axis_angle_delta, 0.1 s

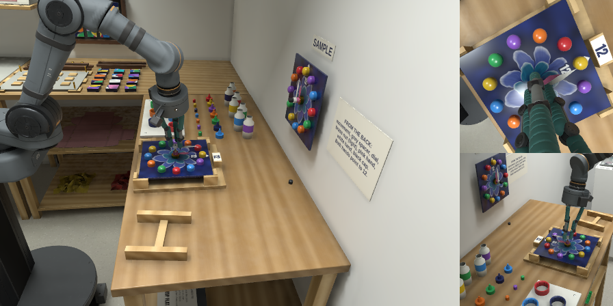R 559 0 86, 7 26 -96, 96 25 13, 18. Camera 551 -884 591, 18 83 -52, 98 -17 6

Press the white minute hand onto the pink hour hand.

position: 0.0 0.2 -0.2; rotation: -0.03 -0.79 0.62 0.1; gripper: 0.9
